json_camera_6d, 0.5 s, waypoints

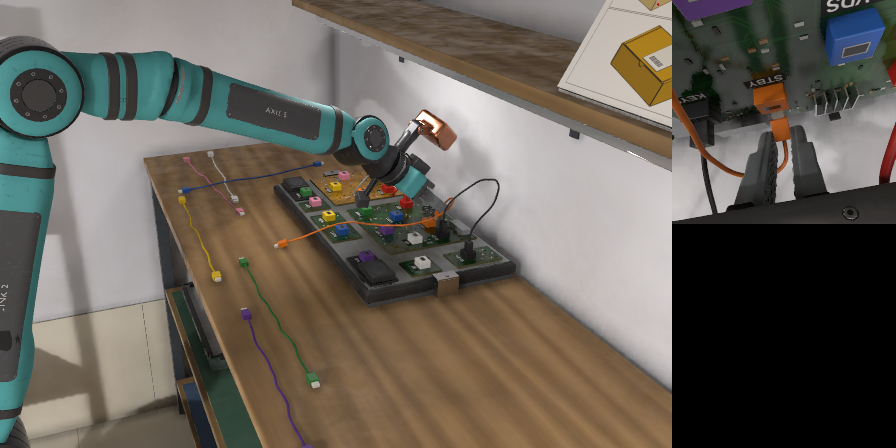R 198 -36 1392, 70 50 51, -36 -38 85, 13. Base. Camera 616, -1 -91 -41
{"arm": {"position": [0.198, -0.036, 1.392], "rotation": [-0.618, 0.781, 0.090, -0.357, -0.381, 0.853], "gripper": 0.013}, "base": [0.000, 0.000, 0.000]}

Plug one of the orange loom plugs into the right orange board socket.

{"arm": {"position": [0.183, -0.044, 1.382], "rotation": [-0.621, 0.779, 0.092, -0.357, -0.385, 0.851], "gripper": 0.011}, "base": [0.000, 0.000, 0.000]}
